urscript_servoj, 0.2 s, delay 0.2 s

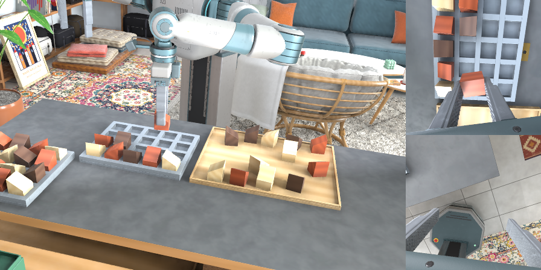R joints 107 28 -80 109 -69 102 -96, 514 -93 257, 0 0 -100, 0 -100 0, 128. L joints 93 59 -83 100 93 -100 -11, 593 400 126, -1 0 -100, -79 -62 0, 39. Torso joints 620. Base. Camera 1329 1114 620, -70 -54 -47, -64 77 7
servoj([1.8746, 0.4973, -1.3991, 1.8955, -1.2120, 1.7773, -1.6827]) # right
rq_move(0) # right
servoj([1.6183, 1.0322, -1.4416, 1.7397, 1.6232, -1.7378, -0.1908]) # left
rq_move(178) # left
set_torso([0.620])
set_base([0.000, 0.000, 0.0000])

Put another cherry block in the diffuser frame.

servoj([1.8753, 0.4970, -1.3984, 1.8970, -1.2107, 1.7769, -1.6806]) # right
servoj([1.5864, 0.9062, -1.4642, 1.6442, 1.5832, -1.6839, -0.3533]) # left
rq_move(202) # left
set_base([0.000, 0.000, -0.0005])
